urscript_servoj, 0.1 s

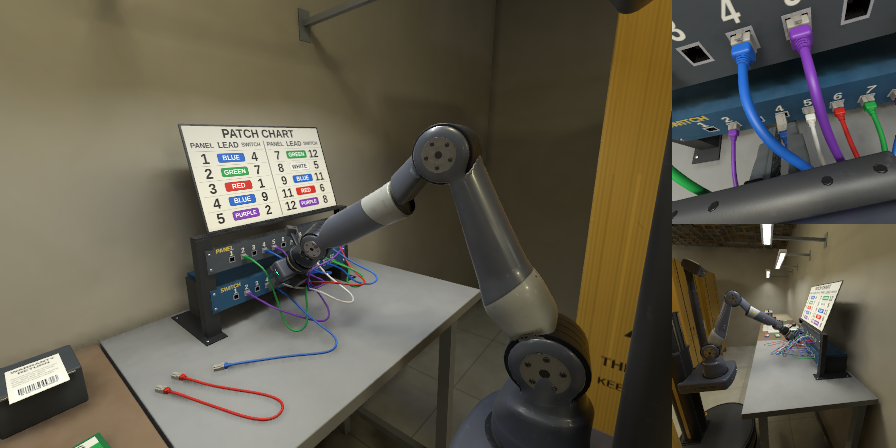R joints -9 33 86 -17 13 19, 675 84 945, 75 6 -66, 7 -100 0, 10. Torso joints 404. Base. Camera -25 585 1298, 66 -71 -22, -74 -68 -3
servoj([-0.1568, 0.5738, 1.5018, -0.2915, 0.2201, 0.3391])
rq_move(231)
set_torso([0.404])
set_base([0.000, 0.000, 0.0000])

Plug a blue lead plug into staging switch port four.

servoj([-0.1554, 0.5849, 1.4934, -0.2859, 0.2182, 0.3323])
rq_move(254)
set_base([0.000, 0.000, 0.0001])
